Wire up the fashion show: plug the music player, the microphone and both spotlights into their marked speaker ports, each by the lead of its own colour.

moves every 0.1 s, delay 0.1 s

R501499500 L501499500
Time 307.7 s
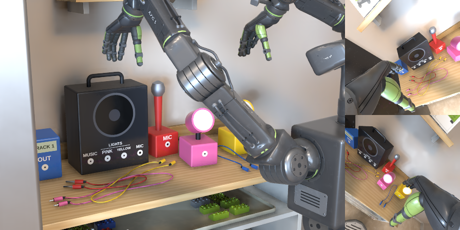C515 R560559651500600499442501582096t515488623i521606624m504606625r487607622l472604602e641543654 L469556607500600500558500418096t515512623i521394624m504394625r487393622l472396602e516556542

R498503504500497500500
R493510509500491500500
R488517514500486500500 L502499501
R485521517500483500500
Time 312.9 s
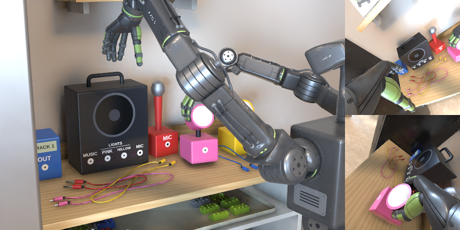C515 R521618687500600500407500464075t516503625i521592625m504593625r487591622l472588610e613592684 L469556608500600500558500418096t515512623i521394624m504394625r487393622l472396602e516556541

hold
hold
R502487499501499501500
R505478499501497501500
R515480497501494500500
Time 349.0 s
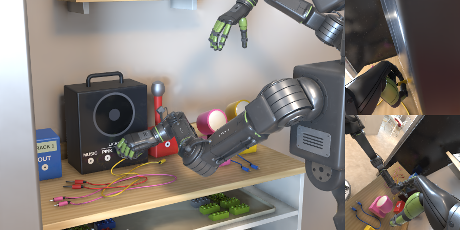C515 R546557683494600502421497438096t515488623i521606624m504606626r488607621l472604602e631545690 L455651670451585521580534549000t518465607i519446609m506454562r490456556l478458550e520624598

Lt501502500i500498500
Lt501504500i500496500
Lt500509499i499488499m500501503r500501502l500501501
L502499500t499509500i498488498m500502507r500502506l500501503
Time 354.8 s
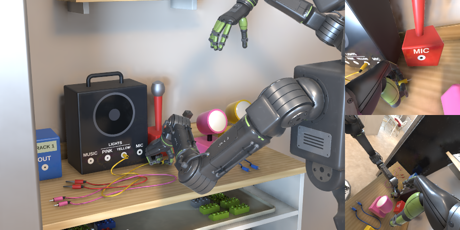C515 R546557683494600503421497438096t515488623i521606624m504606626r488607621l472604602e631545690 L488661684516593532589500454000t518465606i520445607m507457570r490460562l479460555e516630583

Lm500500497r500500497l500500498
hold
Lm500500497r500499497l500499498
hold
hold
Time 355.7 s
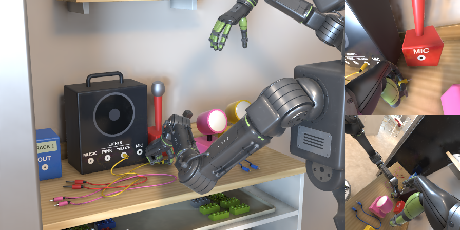C515 R546557683494600502421497438096t515488623i521606624m504606626r488607621l472604602e631545690 L488661684516593532589500454000t518465606i519445607m507456563r490458556l478459551e516630583

L501496499
L501493499
L501489500t503476483i505523482m500499499r500499499l500499499
L501487500t503480487i505520486m500499498r500499498
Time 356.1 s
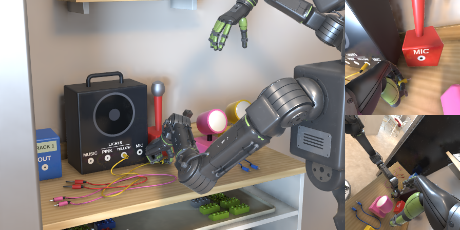C515 R546557683494600502421497438096t515488623i521606624m504606626r488607621l472604602e631545690 L488660684516593532589500454000t518464606i519444608m507456563r490457556l478459551e516630583

L501490499t502484490i504517489m500499498r500499498l500499498
Lt501487493i503514492l500500499
hold
hold
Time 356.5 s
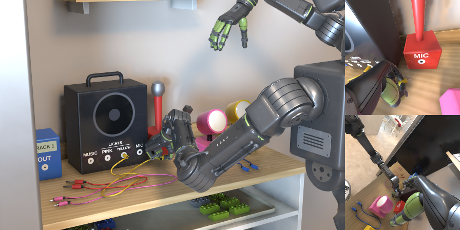C515 R546557683494600502421497438096t515488623i521606624m504606626r488607621l472604602e631545690 L488657684516593532589501454000t518464606i519445608m507454561r490456554l478457549e516629583

Li503514491m500501501r500500501l501500501
hold
hold
hold
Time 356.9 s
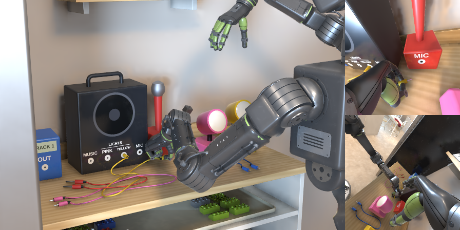C515 R546557683494600502421497438096t515488623i521606624m504606626r488607621l472604602e631545690 L488657684516593532589500454000t517465606i519445608m507455562r490456555l478458550e516629583

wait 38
Ri499500500m500498500
Ri498500500m500481498r500489502l500498501
Ri496500499m501451482r500458495l502476507
Ri495500499m502447463r502437467l505446497 Lt500486492m500500501
Rm502462457r503450449l507440468
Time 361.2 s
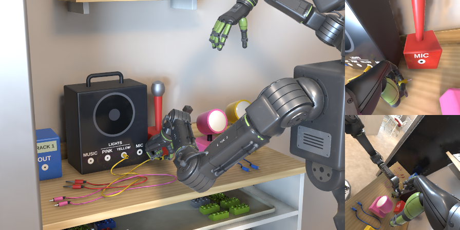C515 R546557683494600502421497438090t515488623i519605624m504581622r487589623l473597606e631545690 L488657684516593532589500454000t517465606i519445608m507455562r490456555l478458550e516629583

Rm502486471r502479457l504464452
Rl502490466
Rm500499494l500501486
Rm500500496r500500498l500501496
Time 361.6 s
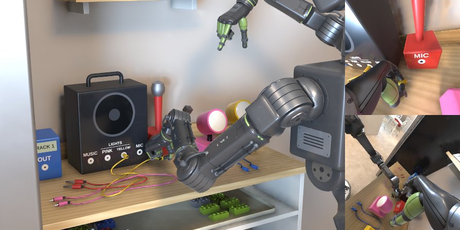C515 R546557683494600502421497438070t516488623i515601625m506544578r490540571l478538564e631545690 L488657684516593532589500454000t516465606i519445608m507455563r490456555l478458550e516629583

Rt500515501i500490500r500500496l500501497 L502497498501501499500
Rt500518498i500489500 L505492494505504496500
Rt500516494i500490498 L510488489508507493500
Rt500512487i500490487 L516488483510508490500
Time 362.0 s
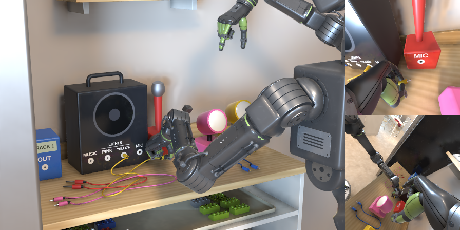C515 R546557683494600502421497438052t516501624i515592626m506544575r490540567l478539560e631545690 L489656683519592534588500452000t516465606i519445608m507455563r490456555l478458550e515630581

Rt500510486i500488483 L522490477510509488500e496506467
Rt500505491i501491486 L527490473509509487500t503484490i504517488e497506463
Rt500504495i500497494 L531489470508508486500t503481488i504519486l500501501e499505464
Rt500506499i500497501m500500499r500501499 L534488468505508485500t504478486i505521484
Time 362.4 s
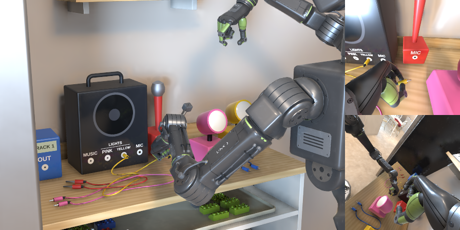C515 R546557683494600502421497438031t516515609i516578609m506544575r490540566l478539560e631545690 L498651675538581544580494441000t516465606i519445608m507455563r490456555l478458550e514633567

Rt500501499i500500499m500499500 L534485467503507484500t504476483i506523481
L534482468500506483500t504474481i506525479
R502503503i500501499 L532478470497504483500t505473479i507526477
R504510510500502500500r500500501 L530475473494502484500t505473480
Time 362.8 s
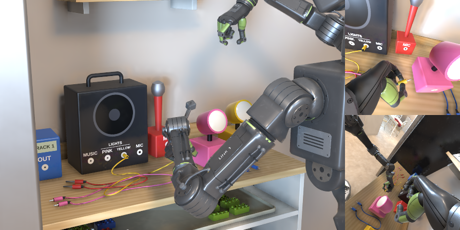C515 R546557683494600502421497438028t516517607i516577608m506543574r490541565l478539560e631545690 L514644661560568543571480433000t516464606i519445608m507455563r490456556l478458551e514634552

R506519518500504499500m500501500 L528474478491501484500
R507526525500506499500 L526474484489499485500
R508533529500508498500 L524476490488496486500
R508538531500511497500 L522479495487494488500
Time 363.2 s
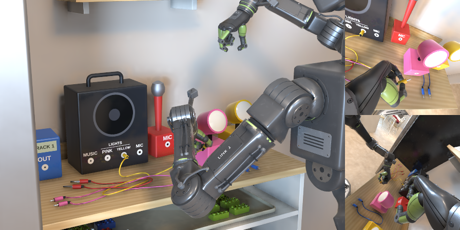C515 R547564688496600503419498441029t516516607i516577608m506543574r490540566l478539560e633549693 L525635652573557537564460434000t516464606i519444608m507455563r490456556l478458551e512631550

R508540532500513497500e513515508 L521483500487494490500
R508541533500513496500 L520487504487493491500
R509539534499513496500 L521491508487491492500t504475481i506526478
R509537536499513497500 L521495512487490493500t504478485i506523482m500499499r500500499l500499499
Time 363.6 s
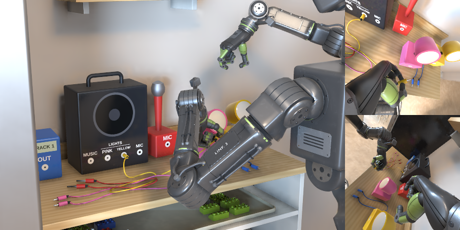C515 R550583704502600503409503458029t516516607i516577608m506544575r490540566l478539560e639557696 L535626651580549534560436452000t516464606i519444608m507455563r490456556l478458551e510629559

R509535537500513497500 L522498515487489494500t503482488i504519486m500499498r500499498l500499498
R508534534500512497500 L524502518488489494500t502486492i503516490e503495532
R507532528500510497500 L526506520488488495500t502487493i503514491r499500500l501500500e502493530
R506529520500508498500 L527511522489487496500m500500501e508496532
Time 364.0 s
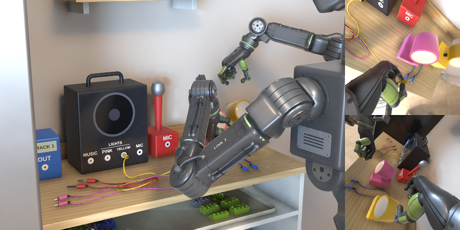C515 R554600720508600500403507476029t516516607i516577608m506544575r490540566l478539560e640564698 L545625658579548538558423475000t516464606i519445608m507454561r490456554l477457549e511628573

R504525512500506498500 L530515524490486497500t504485492i503515491r500500501e510496531
R503520506 L533520525490486497500e514499531
R501516501501501500500 L534523525491486498500t504482490i504517489m500501501l500500501e522505531
R500514499 L535526525492486498500t504479487i505519487e529509529
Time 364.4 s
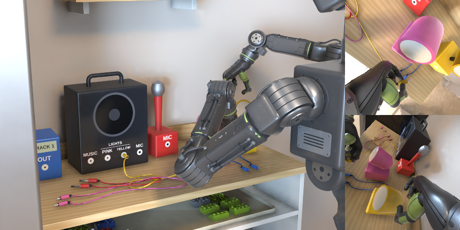C515 R556611727511599499402511485029t516516607i516577608m506544575r490540566l478539560e640569699 L557632669574550545556417500000t517465606i519445608m507454562r490456555l478458550e515627586

R500511499 L533525525494486499500t504476485i505521484e530508526
R501510499 L529524524495487500500t505474482i506524481r500501500
R500508499 L523521523496488500500t505472480i506526479
R500507498 L517517521497488500500t505471478i507526477
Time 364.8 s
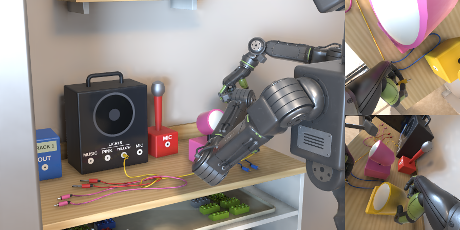C515 R556617727511599500402510485029t516516607i516577608m506544575r490540566l478539560e640572699 L570644681565554554552417520000t517464606i519445608m507455563r490456555l478458551e527630598

R499508497 L510513519498490501500
R499509497 L504508516499493501500i507527477
R499508497 L499503512500496500500t504475481i506525480
R499508496t502501500 L498500505500498500500t504478485i505522484m500499499r500499500
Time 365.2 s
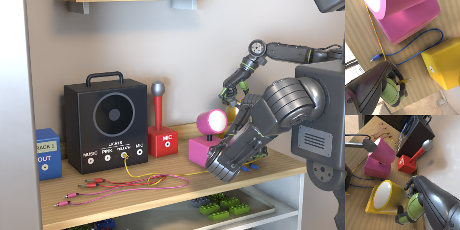C515 R556619728510599500402510486030t514516607i516578608m506544575r490540566l478539560e640573699 L576651691556556561549418531000t517464606i519444608m507455563r490457555l478458551e535631605

Lt503482489i504519488m500499498r500499499l500500499
Rt503501500i500499500 Lt502485492i503515491m500499499
Ll501500500
Rt502502500i500497500r500500499 Lm500501501
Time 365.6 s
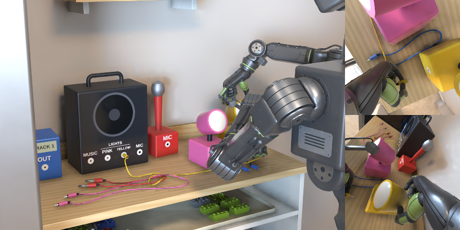C515 R556619728510599500402510486030t515516607i516578607m506544575r490540566l478539560e640573699 L575651692555557562549418532000t517464607i519445609m507454561r490456555l477458550e536630606

Rt501504500i500495500m500500498r500500498l501500498
Rm500500497r500500497 L497499498
R499507497m500500497r500500497l500500497 Lr500501501
Rm500500497
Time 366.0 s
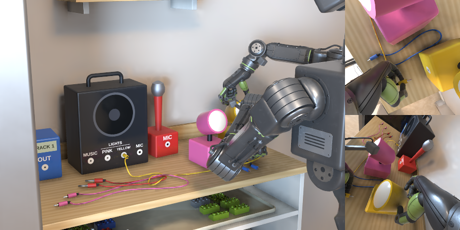C515 R556619728510599500402510485030t515515607i516578607m506544573r490540564l479539558e640573699 L575651692555557562549418531000t517464607i519445609m507455562r490456555l478458550e536630605

hold
Rm500500498r500501498l500500499
L499499500
Rm500500499 L496499505500499500500
Ri500496499m500500499l501501499 L492499511500497500500
